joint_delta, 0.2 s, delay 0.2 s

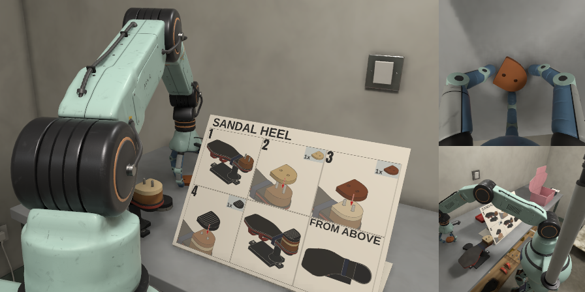R joints -7 58 64 -1 53 -110, 633 78 15, 0 -1 -100, -47 88 -1, 65, tips 0 -41 147, 35 20 147, -34 20 146. Torso joints 309. Base. Camera -429 -278 497, 92 22 -32, 24 -97 1

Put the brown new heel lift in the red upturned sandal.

R500502499499499501473t500510499i491495500m505497500
